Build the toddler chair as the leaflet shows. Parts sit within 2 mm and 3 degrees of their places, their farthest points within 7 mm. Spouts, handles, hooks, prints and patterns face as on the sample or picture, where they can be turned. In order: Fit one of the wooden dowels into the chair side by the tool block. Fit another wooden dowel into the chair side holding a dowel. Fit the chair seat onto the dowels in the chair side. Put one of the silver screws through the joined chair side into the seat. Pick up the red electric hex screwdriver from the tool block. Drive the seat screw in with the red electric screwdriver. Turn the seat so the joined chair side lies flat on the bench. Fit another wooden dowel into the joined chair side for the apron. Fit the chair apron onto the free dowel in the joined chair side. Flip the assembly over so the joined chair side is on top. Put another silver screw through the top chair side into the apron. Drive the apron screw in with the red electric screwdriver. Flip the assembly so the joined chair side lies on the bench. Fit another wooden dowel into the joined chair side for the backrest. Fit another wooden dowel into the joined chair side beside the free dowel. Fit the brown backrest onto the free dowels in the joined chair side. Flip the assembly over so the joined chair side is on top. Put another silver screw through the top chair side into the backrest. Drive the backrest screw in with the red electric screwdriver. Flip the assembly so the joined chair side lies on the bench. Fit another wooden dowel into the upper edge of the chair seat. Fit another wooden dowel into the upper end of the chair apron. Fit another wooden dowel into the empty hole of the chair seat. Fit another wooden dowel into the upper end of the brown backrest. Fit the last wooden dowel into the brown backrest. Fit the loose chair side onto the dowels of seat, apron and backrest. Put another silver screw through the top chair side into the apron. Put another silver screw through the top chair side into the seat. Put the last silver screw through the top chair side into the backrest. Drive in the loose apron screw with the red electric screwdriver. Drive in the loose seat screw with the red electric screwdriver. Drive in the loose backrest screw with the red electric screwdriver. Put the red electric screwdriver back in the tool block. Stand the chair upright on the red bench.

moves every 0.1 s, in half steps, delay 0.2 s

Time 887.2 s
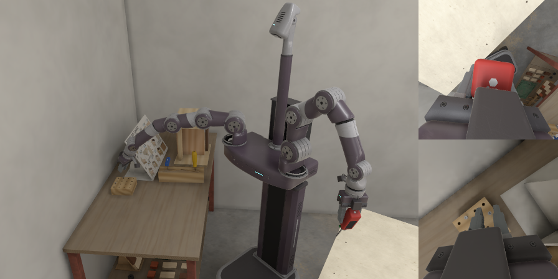C527 R370762664457587525550500586022e454677643 L635719501500600500400500498046e611607536

hold
R503498502
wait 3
R500504500
R500510500
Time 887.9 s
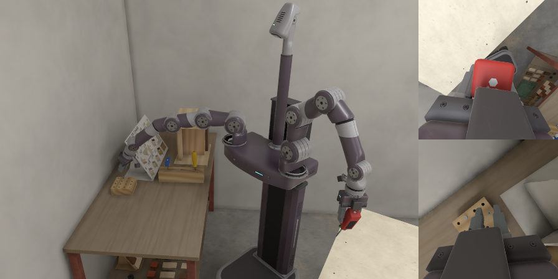C527 R370762664457587525550500586022e454676643 L635719501500600500400500498046e611607536

R498520499
R499530497
R499536497
R498534499502498501500
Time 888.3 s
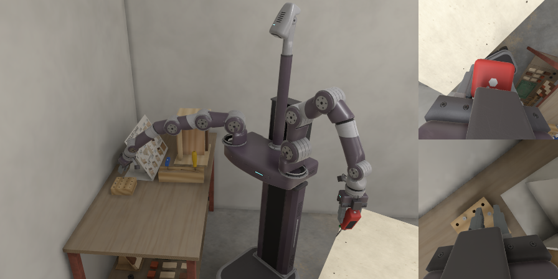C527 R370766664457587525550500586022e454680643 L635719501500600500400500498046e611607536

R500530500
R500520500
R502512501500500500500
R502506501
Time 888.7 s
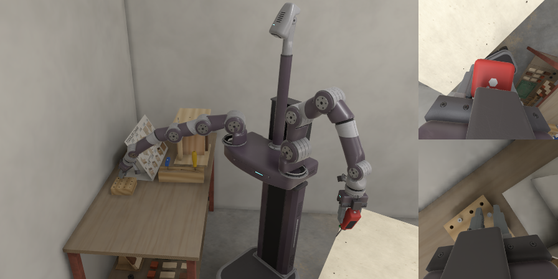C527 R369773664457587525550500587022e455690642 L635719501500600500400500498046e611607536

R502502501
hold
hold
R500498500500500500478
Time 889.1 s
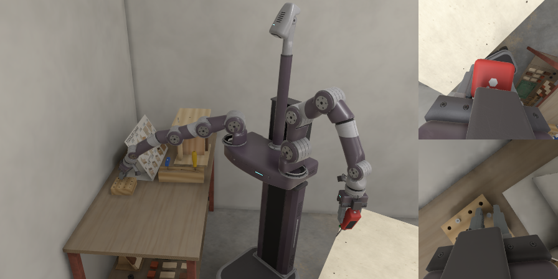C527 R369775664457587525550500587022e456695642 L635719501500600500400500498046e611607536

hold
hold
hold
hold
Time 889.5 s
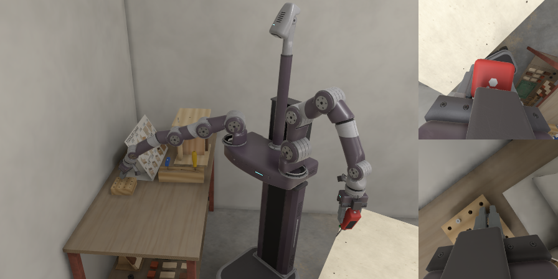C527 R369775664457587525550499587008e456696642 L635719501500600500400500498046e611607536

hold
R502494501
R502486501
R503474499
R503460499
R502446501
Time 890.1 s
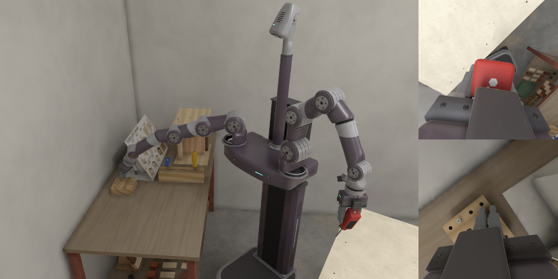C527 R369774664457587525550499587008e456693642 L635719501500600500400500498046e611607536

R502432501
R502418501
R503406499
R504396501
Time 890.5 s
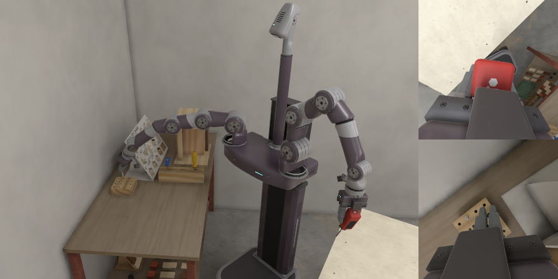C527 R369763664456586525550500587008e454678642 L635719501500600500400500498046e611607536

R503390502
R507388504
R509388508
R514390514500502500500
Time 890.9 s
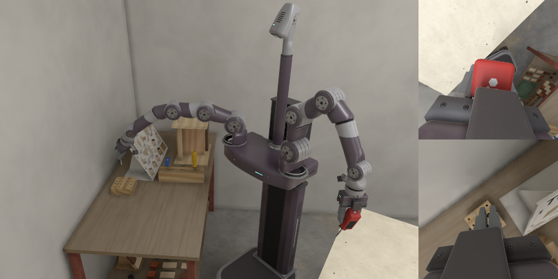C527 R370738664456586525550500587008e455658642 L635719501500600500400500498046e611607536

R523394520500504500500
R533398527498504499500
R537400534498504499500
R542402538501506498500
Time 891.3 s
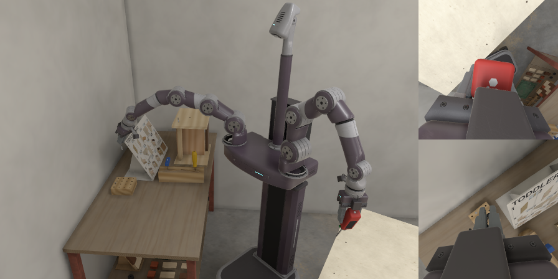C527 R373715667456586526551500586008e460640643 L635719501500600500400500498046e611607536

R544404542501506498500
R551418546499506497500
R559434551498508499500
R567456561500508500500
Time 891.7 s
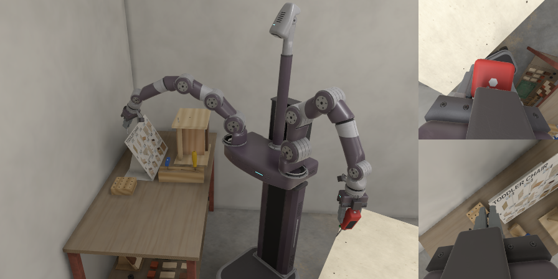C527 R381697674457586527554500584008e470625646 L635719501500600500400500498046e611607536

R574474569501508498500
R579488572501510498500
R583496574499510497500
R583498577498510499500
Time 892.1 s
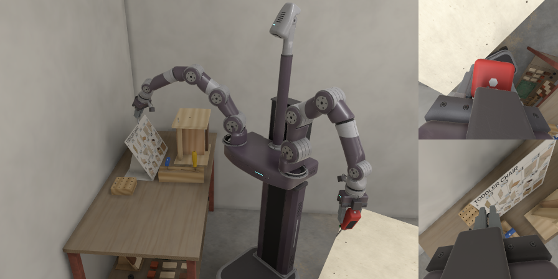C527 R396687687459586529558500581008e481614650 L635719501500600500400500498046e611607536

R585500578500510500500
R586500576501512498500
R584500575501512498500
R584498575501510498500
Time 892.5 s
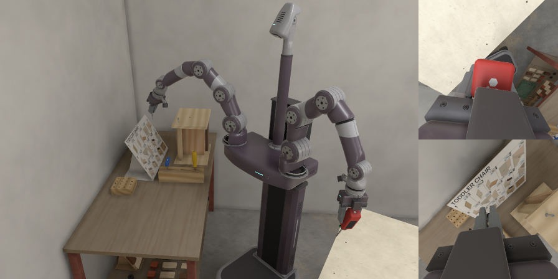C527 R416686705461586532565500576008e492608655 L635719501500600500400500498046e611607536

R584498575501510498500
R583500577500510500500
R583502577500510500500
R584506575501510498500
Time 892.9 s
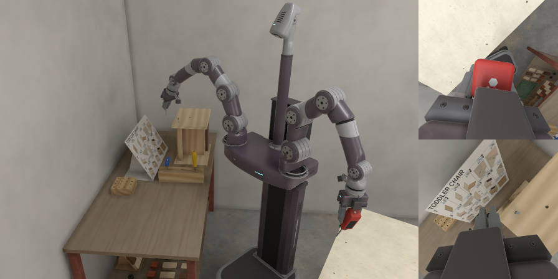C527 R434686721464586535570500571008e501605660 L635719501500600500400500498046e611607536

R583512574501510498500
R579518572501510498500
R576524570501510498500
R564528559500508500500e513508538 Le498498503
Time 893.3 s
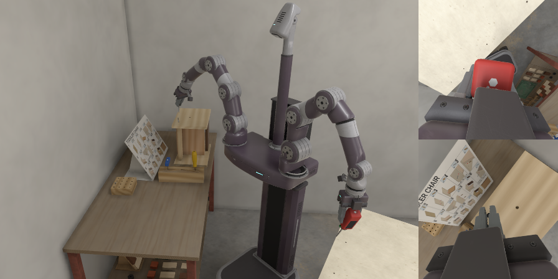C527 R453688737467587537575500566008e507605666 L635719501500600500400500498046e611607536

R549530545500506500500
R532526528501506498500
R516520513
R505508503
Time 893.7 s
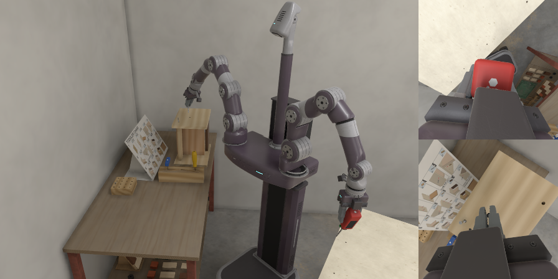C527 R466694749469587539578500562008e511608674 L636719501500600500400500498046e611607536

hold
hold
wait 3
R497500498
hold
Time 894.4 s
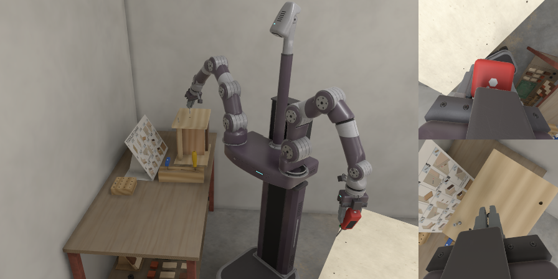C527 R467696750470587540579500561008e511609675 L635719501500600500400500498046e611607536

hold
hold
R498504499
R498508499
R500512500497500501500
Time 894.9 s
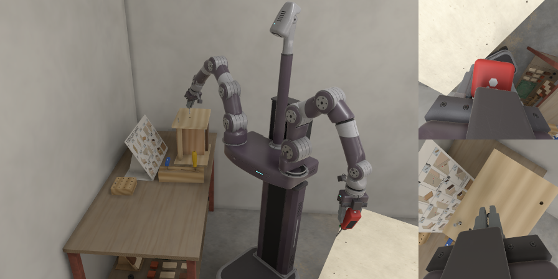C527 R467696750470587540579500561008e511609675 L635719501500600500400500498046e611607536

R500514500
R500514500
R500510500498500499500
R499504497
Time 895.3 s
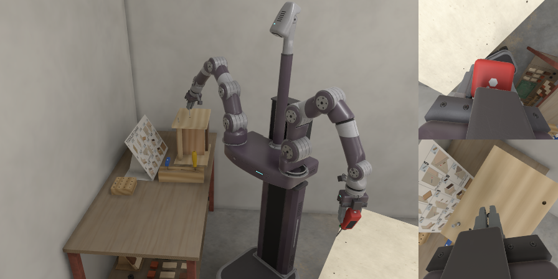C527 R467699750470587538579501561008e510610677 L635719501500600500400500498046e611607536

R499500497
hold
hold
R498500499
R500502500
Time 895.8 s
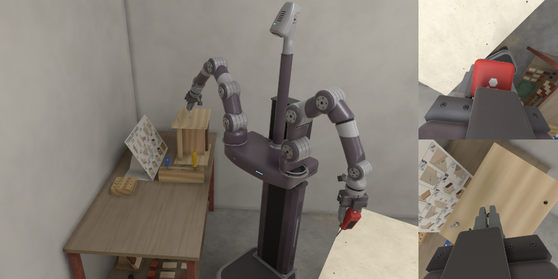C527 R467701750470588538579501561008e510611677 L635719501500600500400500498046e611607536

R500506500
R500510500
R499510497
R499508497
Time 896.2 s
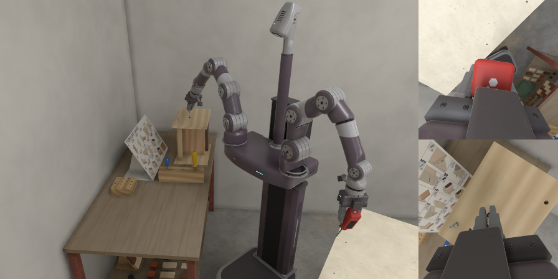C527 R467702750470588538579501561008e510611678 L635719501500600500400500498046e611607536

R498506499
R498504499
hold
hold
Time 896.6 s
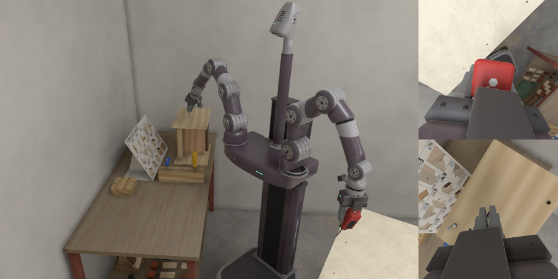C527 R467704750470588538579501561008e509612679 L635719501500600500400500498046e611607536

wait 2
R499502497
R499504497
R498510499
R498516499
R499512502
R500510500
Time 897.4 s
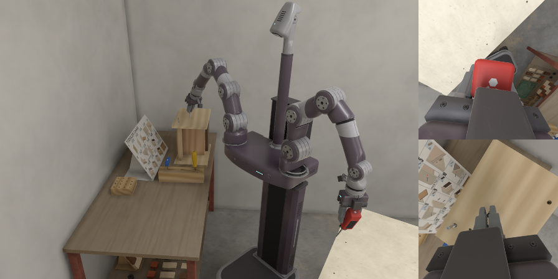C527 R467705750470588538579501561008e509613679 L636719501500600500400500498046e611607536

R498508499
R499504497
hold
hold
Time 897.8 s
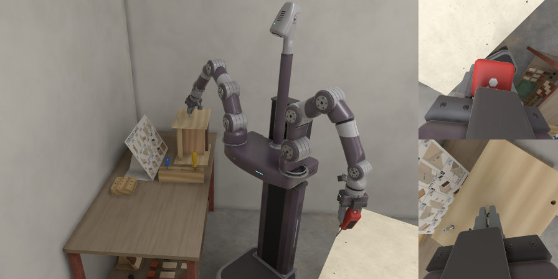C527 R467708750470588538579501561008e509614680 L635719501500600500400500498046e611607536

hold
R498502499
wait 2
R498504499
hold
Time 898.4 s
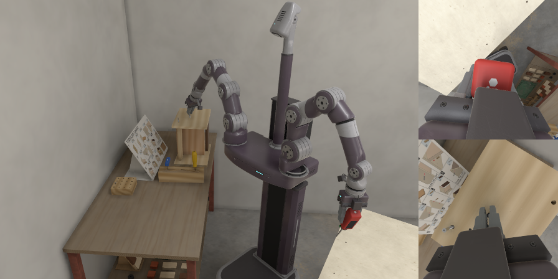C527 R467708750470587538579501561008e509614680 L636719501500600500400500498046e611607536

hold
R498506499
hold
hold
R498506499500500500514
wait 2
L498496499
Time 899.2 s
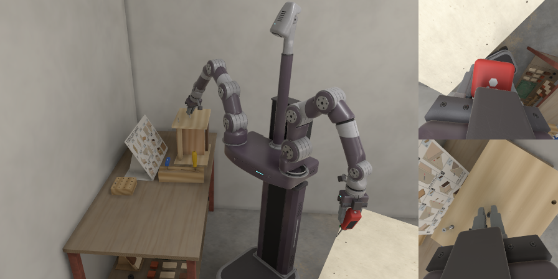C527 R467708750470587538579501561013e509614680 L636719501500600500400500498046e611607536

hold
hold
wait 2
R500494500
R500488500
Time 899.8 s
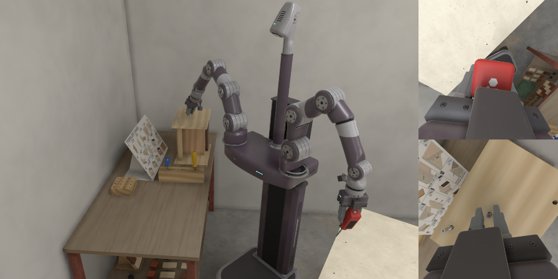C527 R467708750470587538579501561022e508614680 L635719501500600500400500498046e611607536

R499478497
R499464497
R501446498
R500434500
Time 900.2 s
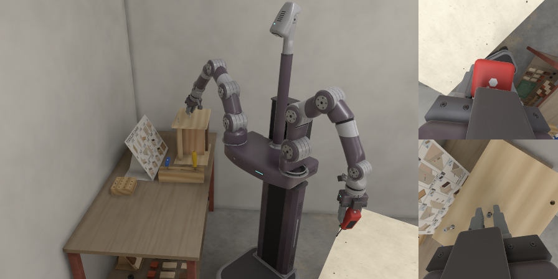C527 R467706750470587538579501561022e509613679 L635719501500600500400500498046e611607536

R498432499
R498438499
R498454499
R498472499
